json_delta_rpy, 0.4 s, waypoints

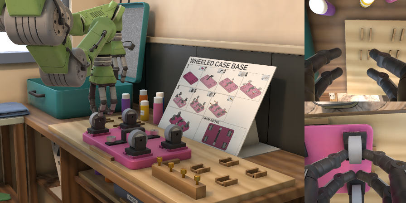R 423 156 113, 0 1 -100, 2 100 1, 19, tips 18 -17 147, 18 18 147, -18 8 143, -18 -7 143. L 607 425 175, 0 0 -100, -1 -100 0, 43, tips 18 30 146, 18 -29 146, -18 -29 146, -18 29 146. Base. Camera -167 -1060 404, 53 83 -19, 84 -54 0

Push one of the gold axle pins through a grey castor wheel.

{"right": {"position": {"x": 0.0, "y": 0.6, "z": -0.1}, "grip": 0.21, "thumb": {"thumb_x": 0.0, "thumb_y": -4.0, "thumb_z": 0.0}, "index": {"index_x": 0.0, "index_y": 4.0, "index_z": 0.0}, "middle": {"middle_x": 0.0, "middle_y": 11.0, "middle_z": 3.2}, "ring": {"ring_x": 0.0, "ring_y": -12.2, "ring_z": 3.2}}, "left": {"position": {"x": 0.0, "y": -0.1, "z": -0.2}, "rotation": {"roll": 0.4, "pitch": 0.0, "yaw": 0.1}, "index": {"index_x": 0.0, "index_y": 0.1, "index_z": 0.9}, "middle": {"middle_x": 0.0, "middle_y": 0.4, "middle_z": 0.0}, "ring": {"ring_x": 0.0, "ring_y": -0.9, "ring_z": -0.8}}, "base": {"forward": -0.3, "left": 0.3, "turn_left": 0.0}}
